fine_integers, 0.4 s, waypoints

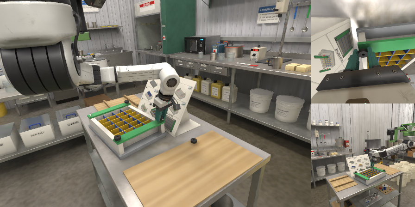R 746 266 109, -7 33 -94, -98 -21 0, 28. Base. Camera 331 -412 526, 46 79 -39, 85 -53 -7
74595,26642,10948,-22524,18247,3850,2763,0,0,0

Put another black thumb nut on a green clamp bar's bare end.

74631,26510,11010,-22527,18252,3851,4163,4,-16,-2
